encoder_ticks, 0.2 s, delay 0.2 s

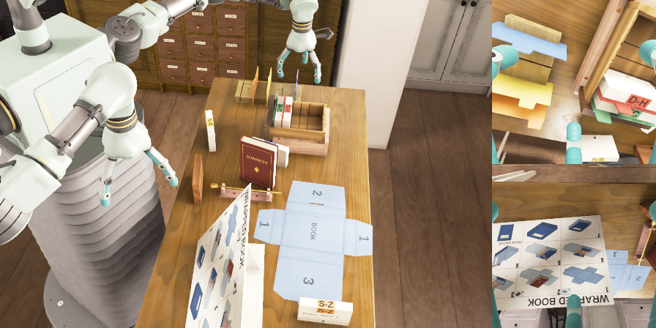R joints 104 23 -73 114 -116 131 138, 378 -59 348, 0 0 -100, 0 100 0, 142, tips 0 -82 147, 71 41 147, -71 41 147. L joints 67 95 -70 79 -118 101 -57, 317 688 174, 6 -1 -100, 98 -17 6, 118, tips 0 73 147, 56 -32 147, -55 -32 147. Torso joints 370. Base. Camera 985 -456 1098, -43 55 -72, 79 61 0
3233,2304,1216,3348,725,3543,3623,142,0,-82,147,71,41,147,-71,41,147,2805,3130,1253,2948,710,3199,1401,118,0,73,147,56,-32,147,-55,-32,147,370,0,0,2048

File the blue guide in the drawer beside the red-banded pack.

3233,2304,1216,3347,725,3543,3623,142,0,-82,147,71,41,147,-71,41,147,2755,3126,1224,2812,759,3147,1059,85,0,57,147,40,-23,147,-39,-23,147,370,0,0,2048
